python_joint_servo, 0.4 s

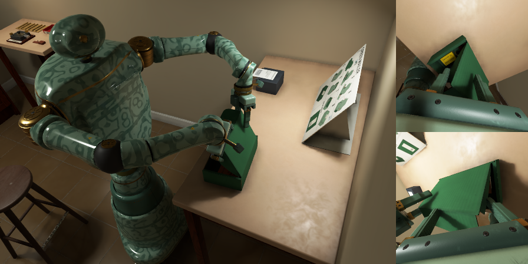R joints 97 3 -100 65 -78 68 -153, 504 118 190, -11 53 -84, 9 -84 -54, 110. L joints 80 55 -72 99 121 -102 130, 494 264 177, 7 -23 -97, 82 -54 19, 57. Torso joints 382. Base. Camera 911 -503 983, -47 55 -69, 83 55 -12
right.servo_j([1.698, 0.051, -1.751, 1.137, -1.363, 1.185, -2.665])
right.gripper.move(0.110)
left.servo_j([1.388, 0.966, -1.259, 1.729, 2.112, -1.773, 2.261])
left.gripper.move(0.057)
torso.move(0.382)
base.move(0.000, 0.000, 0.000)

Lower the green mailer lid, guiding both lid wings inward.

right.servo_j([1.689, 0.076, -1.756, 1.201, -1.381, 1.147, -2.652])
left.servo_j([1.374, 0.976, -1.261, 1.754, 2.098, -1.756, 2.268])
left.gripper.move(0.056)
